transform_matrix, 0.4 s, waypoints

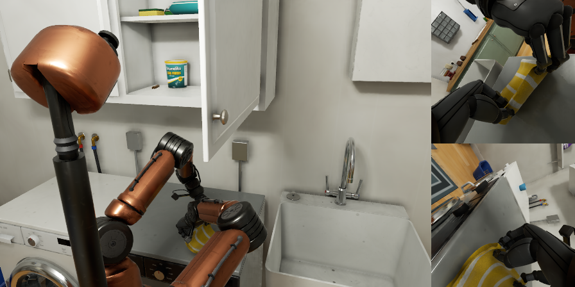R 329 361 909, 28 14 -95, -44 90 1, 2, tips 13 33 103, 18 48 105, 3 47 105, -11 44 103. L 427 412 911, 1 0 -100, -43 90 0, 0, tips 12 -30 105, 16 -42 105, 4 -42 105, -10 -39 102. Camera -18 -559 1629, 43 84 -33, 89 -46 -2
right matrix: -0.853 -0.440 0.281 0.329 -0.415 0.898 0.145 0.361 -0.316 0.007 -0.949 0.909; gripper: 0.002; thumb: 0.013 0.033 0.103; index: 0.018 0.048 0.105; middle: 0.003 0.047 0.105; ring: -0.011 0.044 0.103
left matrix: -0.901 -0.433 0.006 0.427 -0.433 0.901 0.005 0.412 -0.008 0.001 -1.000 0.911; gripper: 0.000; thumb: 0.012 -0.030 0.105; index: 0.016 -0.042 0.105; middle: 0.004 -0.042 0.105; ring: -0.010 -0.039 0.102

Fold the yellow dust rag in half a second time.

right matrix: -0.853 -0.440 0.282 0.311 -0.413 0.898 0.152 0.398 -0.320 0.013 -0.947 0.876; gripper: 0.000; thumb: 0.013 0.035 0.102; index: 0.017 0.047 0.104; ring: -0.011 0.045 0.102
left matrix: -0.901 -0.434 0.007 0.409 -0.433 0.901 0.006 0.449 -0.009 0.002 -1.000 0.879; thumb: 0.015 -0.048 0.098; index: 0.017 -0.033 0.101; middle: 0.003 -0.039 0.103
